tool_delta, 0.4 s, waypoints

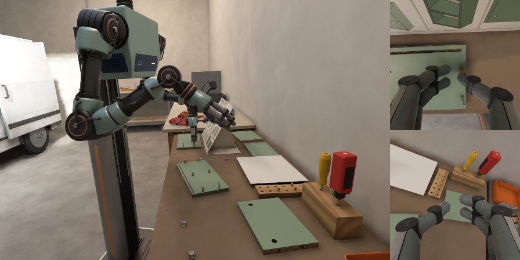R 97 173 704, 74 67 -4, 26 -33 -91, 14, tips 0 -16 145, 12 15 146, -12 15 147. L -24 405 1312, 0 100 0, -6 0 -100, 10, tips 0 12 144, 12 -15 147, -12 -14 146. Base. Camera 458, -1 25 97, 100 4 0

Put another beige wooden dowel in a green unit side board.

R500500500500500500501i500500500m500499499 L499498515501500500506t500507503i500500500m500500500 B500500500
